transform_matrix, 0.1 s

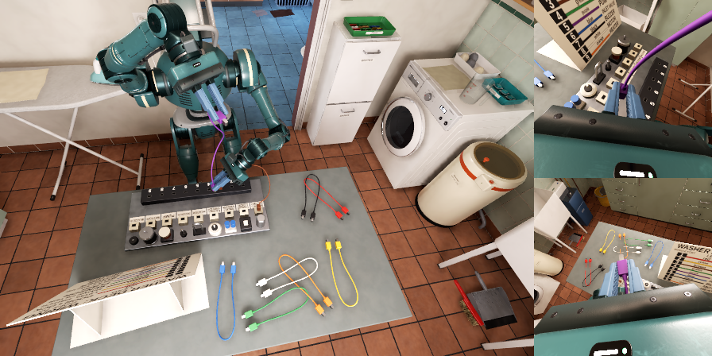R 577 14 560, 65 32 -69, 44 -90 0, 17. L 515 -24 173, 19 -82 -54, -98 -22 -1, 13. Base. Camera 1042 -38 968, -53 22 -82, 29 95 6
right matrix: 0.622 0.442 0.647 0.577 0.304 -0.897 0.320 0.014 0.722 -0.002 -0.692 0.560; gripper: 0.017
left matrix: 0.112 -0.975 0.190 0.515 -0.524 -0.220 -0.823 -0.024 0.845 -0.008 -0.535 0.173; gripper: 0.013
base: 0.000 0.000 0.000

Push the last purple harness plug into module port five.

right matrix: 0.657 0.337 0.674 0.584 0.258 -0.941 0.219 -0.014 0.708 0.030 -0.705 0.561; gripper: 0.000
left matrix: 0.184 -0.932 0.312 0.492 -0.485 -0.362 -0.796 -0.050 0.855 -0.005 -0.519 0.184; gripper: 0.000
